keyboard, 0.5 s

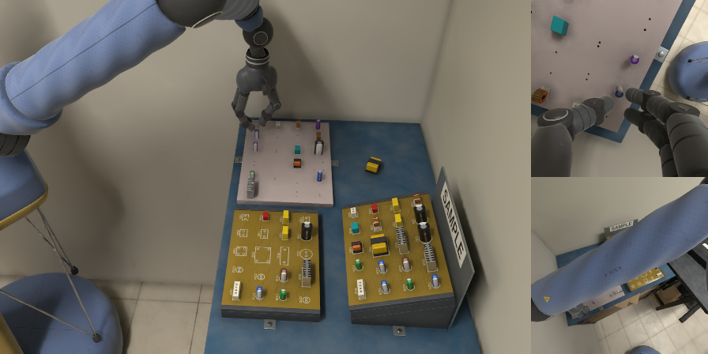R -24 872 1202, -3 100 -3, -96 -3 -28, 13, tips 0 -18 177, 15 17 178, -15 17 178. Base. Camera 928, 0 67 74, 100 0 0

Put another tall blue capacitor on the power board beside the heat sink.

> d1 f24 s1
